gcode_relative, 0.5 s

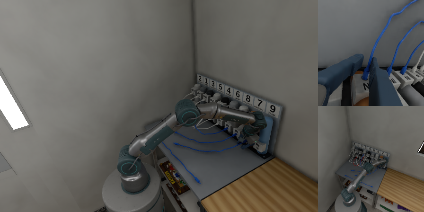R 690 -149 64, 6 41 -91, 2 91 41, 21. Base. Camera -55 -765 867, 33 82 -48, 89 -43 -13

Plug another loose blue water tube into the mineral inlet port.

G91 G1 X-10.4 Y-6.1 Z18.6
